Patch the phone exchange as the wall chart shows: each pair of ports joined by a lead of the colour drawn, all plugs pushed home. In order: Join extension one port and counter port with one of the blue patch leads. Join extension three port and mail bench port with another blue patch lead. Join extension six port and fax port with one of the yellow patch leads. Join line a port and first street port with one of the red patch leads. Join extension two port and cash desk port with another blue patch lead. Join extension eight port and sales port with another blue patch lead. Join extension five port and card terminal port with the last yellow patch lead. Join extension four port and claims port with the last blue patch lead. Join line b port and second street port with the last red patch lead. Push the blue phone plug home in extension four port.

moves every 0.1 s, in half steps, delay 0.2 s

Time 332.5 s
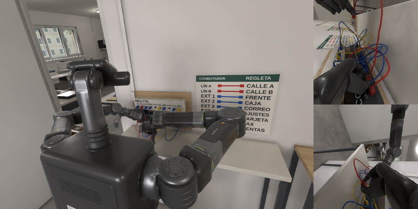C521 R482623454526577559408500540002t514536624i516560625m507545563r490544556l478542551e563576385 L463629513536566566411503546001t517464624i516442626m507455562r490457556l478458551e366586447

L501498510t502468485i506533483m499500501l500500501
L501498504t500482493i503519492m499500503r500502503
L500496497t499500499i500501498m499500506r500502507l500501504e496492498
L499496493t498506500i498495499m500501506r500502508l501502505e496490498
L500496492t498506500i498495499l501502505e494494497
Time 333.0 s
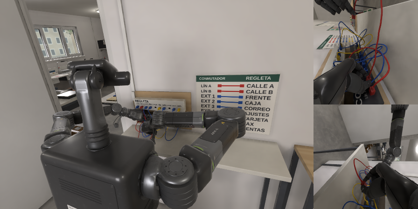C521 R482623454526577559408500540002t514536624i516560625m507545563r490544556l478542551e563576385 L463629513536566566411503545001t517464624i517441626m506455564r490458558l478458552e365585447

Rt502512496 Lt498506500m500500503r500501503l500501504e500498500
Lm500500502r500500502l500501504
Lt499504501m500500502r500500501l501500505
Lt500504501m500500502l501501504
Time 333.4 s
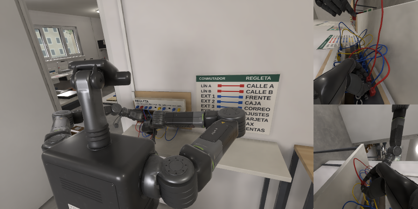C521 R483623454526577559408500540002t515536624i516560625m507545563r490544556l478542551e563576385 L463629512536565567411503545008t515469624i515437625m506456570r490460565l478460558e364584447

Li499498501m500500502l501500503
Lm500500502
L500496497t501504501l500500501
L497490494
L493480487m500501501l500500499
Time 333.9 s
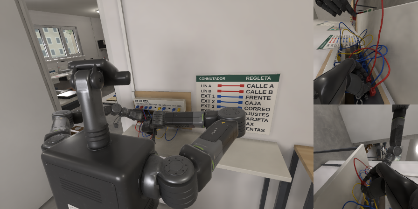C521 R482623454526577559408500540002t515536624i516560625m507545563r490544556l478542551e563576385 L463629512536566567411503545009t514470624i515436626m506456573r490459566l479461562e364584446

L486466474i500501500
L474454458l500500498
R500494497 L461450438t500499500
R497484503 L447454429497496500500t500497499e432474452
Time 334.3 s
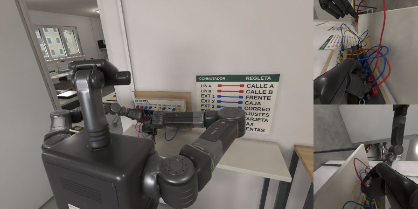C521 R483623454526577559408500540002t515536624i516560625m507545563r490544556l478542551e563576385 L461626510535566566411503545012t515473625i515435626m506457574r490459566l479461562e362582445

R495464513 L434458428496490501500l500500499e429472443
R491438528 L422460433491480503500
R486414541 L414462438487470507500
R483402546e466436516 L411466444486464508500
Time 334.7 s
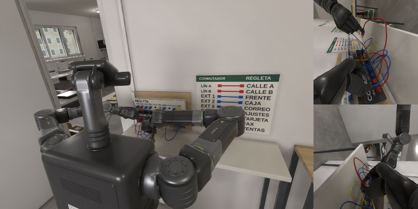C521 R482621455526577559408500540002t515536624i516560625m507545563r490544556l478542551e562575386 L452618499534566567410503543010t515471625i515436626m506457574r490459566l479461561e348577435

R482396550i502487496 L409466445486462508500
R489412555501500501500 L422468453487466507500
R500444558t502515494i503484494 L441476465490474504500
R514476567499500501500t502518493i503481492 L464486479493484504500
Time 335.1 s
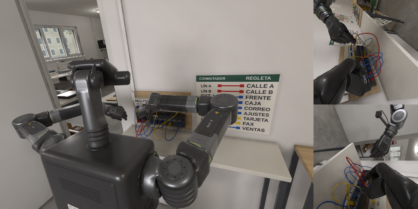C521 R478601465526577559408500540002t515536624i516560625m507545563r490544556l478542551e556562389 L432610486515573567402502520009t515470624i515436626m506457574r490459566l479461560e335577421

R524504574497500503500t503520492i504479491
R526524577497500503500t503523491i504476490
R528530576497500503500t504527488i505473487 L501498499
R524526566t505528487i502472486e470522526
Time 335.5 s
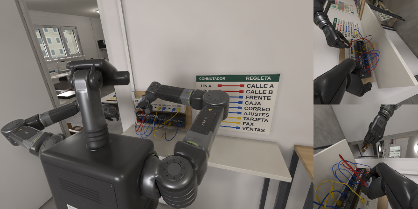C521 R479594477525578558408500540002t515536623i516560625m507545563r490544556l478542551e550562393 L422607481505576564400501507009t515470624i515436626m506457574r490459566l479461560e331579414

R519518551499500501500i504473487
R512508530t506526488i505474488 L502496496
R507502513t505523490i504477490
R503500503t504515495i502485495m500500499
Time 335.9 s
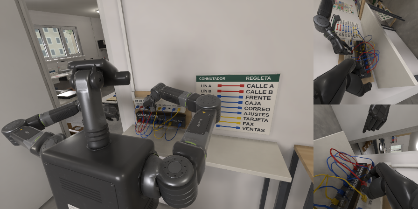C521 R484601492524579556408500540001t514536623i516559625m507545563r490544556l478542551e544567398 L422607481505577564400500507009t515470624i515436626m506457574r490459566l479461560e331580414

Rt503509497i500490497
hold
hold
Rt502509498i502490497m500500501
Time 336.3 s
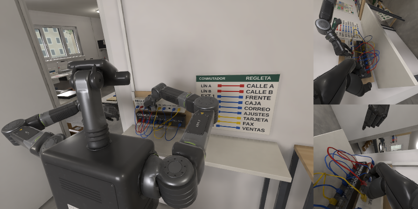C521 R485602495524580556408499540002t515536623i516560626m507545562r490544556l478542551e543568399 L422607481505577564400500507009t515470624i515436626m506457574r490459566l479461560e331580415

Rt501509497i502489496
R501496499t501513496i502486495
R503496500t501514495i502485495
R501496504t501515495
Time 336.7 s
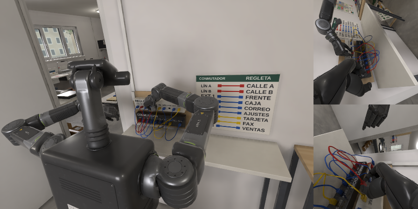C521 R485602495524580556408499540002t516535624i516560625m507545562r490544556l478542551e543568399 L422607481505577564400500507009t515470624i515436626m506457574r490459566l479461560e331580415

R503498509500500503500
R503498509500498503500
R503498506
R503496503501498501500
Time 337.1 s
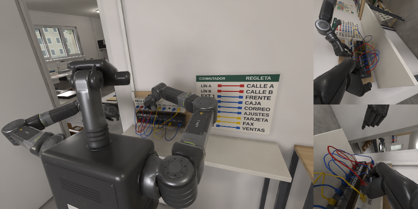C521 R485602496523580556408499540002t516536624i516560625m507545563r490544556l478542551e542569399 L422607481505577564400500507009t515470624i515436626m506457574r490459566l479461560e331580415

hold
hold
hold
R501498499
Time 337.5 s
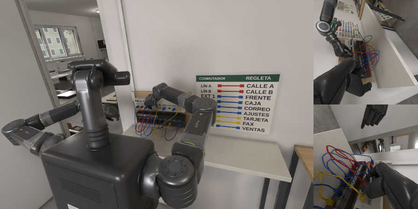C521 R485602498522580556408498539002t516536624i516560625m507545563r490544556l478542551e542570400 L422607481505577564400500507009t515470624i515436626m506457574r490459566l479461560e331580415

R501498501500498500500
R501498504500496500500
R501498507500496500500
R501500507500496500500
R501498507501498499500
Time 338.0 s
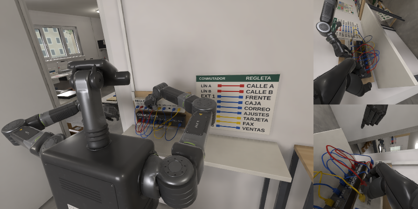C521 R486602498521580556407498538002t516536624i516560625m507545563r490544556l478542551e542570400 L422607481505577564400500507009t515470624i515436626m506457574r490459566l479461560e331580415

R506496506504496499500
R510494507506494497500t500518493i503481493
R513494507506492497500t500521492i504478491
R511494506506492497500t500524490i505474489
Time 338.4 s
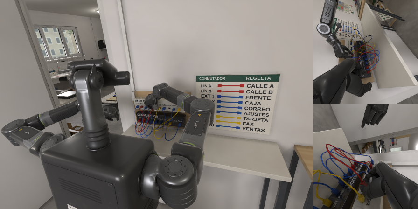C521 R485602500521580557407498536002t517536624i516560625m507545563r490544556l478542551e540571401 L422607481505577564400500507009t515470624i515436626m506457574r490459566l479461560e331580415

Rt500527487i505472486
Rt500530486i506469484
Rt500531485i506467483
R506498503
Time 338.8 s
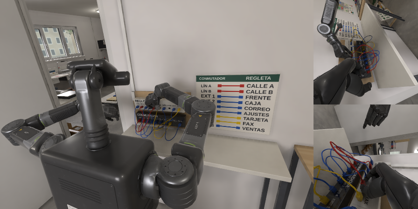C521 R486601501518577561405499530001t518537624i516560625m507545563r490544556l478542551e541573401 L422607481505577564400500507009t515470624i515436626m506457574r490459566l479461560e331580415

hold
hold
R507498504507500499500
R508498509509500497500
R511500512511500497500
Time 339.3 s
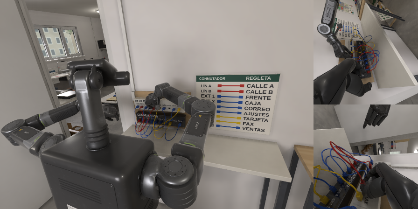C521 R486601501518577561405499530001t518537624i517560625m507545563r490544556l478542551e541573401 L422607480505577564400500507009t515470624i515436626m506457574r490459566l479461560e331580415

R512500516513502496500
R517502517510502496500
R517500517506500497500
R517500517504500499500
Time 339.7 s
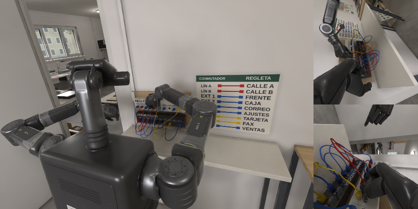C521 R487601502520572566405499530001t519537624i517559625m507545563r490544556l478542551e542573400 L422607480505577564400500507009t515470624i515436626m506457574r490459566l479461560e331580415

Rt500530485
hold
hold
R510500510t499516494i502482493
R504500504t499500500i500499500
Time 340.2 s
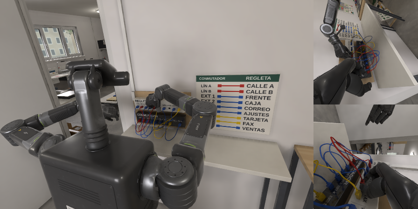C521 R487601503520572567404499530000t520537623i517560625m507545563r490544556l478542551e542574400 L422606480505577564400500507009t515470624i515436626m506457574r490459566l479461560e331580414

R500500500t499499500i500501500
R496500496t499499500i500502500
R494498494t499499500i500502500
Rt500498500i500503500
